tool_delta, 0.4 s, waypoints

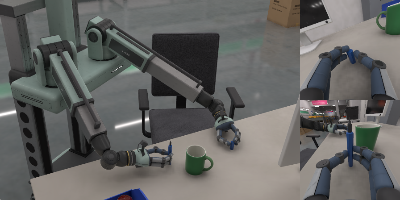R 83 925 1137, 94 15 31, 32 0 -95, 7, tips 0 -11 145, 12 13 146, -12 13 146. L 369 941 1253, 14 14 -98, -94 33 -9, 12, tips 0 17 146, 12 -10 148, -12 -14 147. Camera 975, 1 50 86, 100 -1 0

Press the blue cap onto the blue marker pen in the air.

R500500500500500500493t500529483i500477489m500475488 L499500500500500500488t500488495i500509495m500510496
